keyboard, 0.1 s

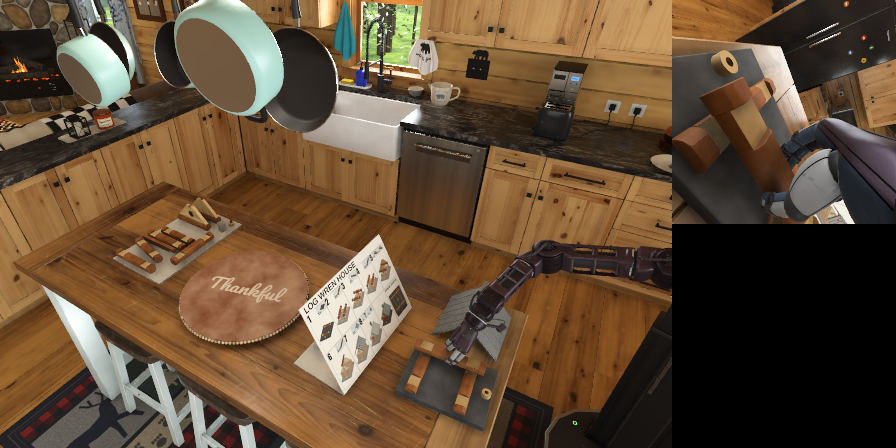R 331 1063 818, -43 89 11, -44 -11 -89, 30, tips 13 18 105, 20 60 105, 6 60 106, -9 36 47, -18 35 43. Base. Camera 2043, -1 58 82, 100 1 0

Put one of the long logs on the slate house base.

> x15
